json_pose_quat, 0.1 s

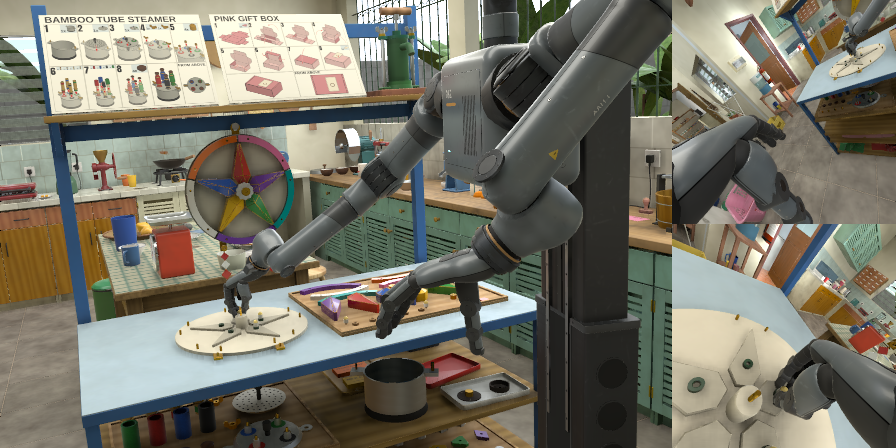R 603 -526 858, 2 -2 -100, 79 -61 3, 4, tips 17 37 124, 24 58 124, 6 57 124, -14 43 57. L 300 368 1083, 18 -10 -98, -86 47 -20, 96, tips 17 13 122, 29 -106 123, 6 -107 125, -18 -107 121. Base. Camera 504 1133 1381, -11 -98 -18, -99 12 -7
{"right": {"position": [0.603, -0.526, 0.858], "rotation": [0.014, 0.898, 0.440, 0.006], "gripper": 0.004, "thumb": [0.017, 0.037, 0.124], "index": [0.024, 0.058, 0.124], "middle": [0.006, 0.057, 0.124], "ring": [-0.014, 0.043, 0.057]}, "left": {"position": [0.300, 0.368, 1.083], "rotation": [0.051, -0.507, 0.856, -0.088], "gripper": 0.096, "thumb": [0.017, 0.013, 0.122], "index": [0.029, -0.106, 0.123], "middle": [0.006, -0.107, 0.125], "ring": [-0.018, -0.107, 0.121]}, "base": [0.000, 0.000, 0.000]}

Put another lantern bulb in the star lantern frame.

{"right": {"position": [0.603, -0.527, 0.858], "gripper": 0.000, "thumb": [0.017, 0.041, 0.123], "index": [0.024, 0.057, 0.124], "middle": [0.006, 0.056, 0.124], "ring": [-0.013, 0.043, 0.057]}}
